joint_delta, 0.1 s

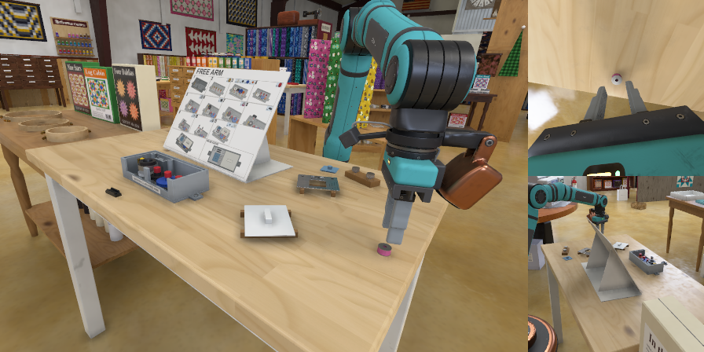R joints -27 20 86 0 74 -83, 765 354 49, 0 0 -100, -94 -34 0, 34. Base. Camera 1200 398 277, -78 -51 -36, -56 83 4

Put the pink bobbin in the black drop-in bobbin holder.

R502501514500486498500 B500500500
